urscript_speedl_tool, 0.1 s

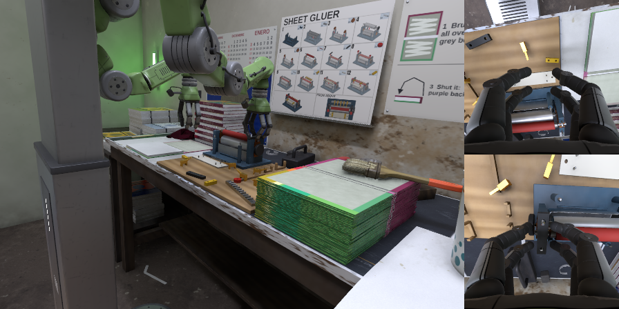R 107 197 1113, 0 100 1, -70 -1 71, 28, tips 19 -22 147, 18 22 147, -18 22 147, -18 -22 146. L -165 168 1126, 0 100 0, -51 0 86, 32, tips 18 24 147, 18 -24 147, -18 -24 147, -18 24 146. Base. Camera 1185, 1 25 97, 100 -5 0

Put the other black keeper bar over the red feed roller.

speedl(in_tool([0.007, -0.003, -0.108, 0.00, 0.00, 0.00]), a=5) # right
rq_move(199) # right
set_thumb([0.000, 0.000, 0.000]) # right
set_index([0.000, 0.000, 0.000]) # right
set_middle([0.000, 0.000, 0.000]) # right
set_ring([0.000, 0.000, 0.000]) # right
speedl(in_tool([0.027, -0.109, 0.058, 0.01, -0.01, 0.65]), a=5) # left
rq_move(200) # left
set_thumb([0.000, -0.015, -0.005]) # left
set_index([0.000, 0.019, -0.005]) # left
set_middle([0.000, 0.024, -0.010]) # left
set_ring([0.000, -0.021, -0.005]) # left
set_base([0.000, 0.000, 0.00])
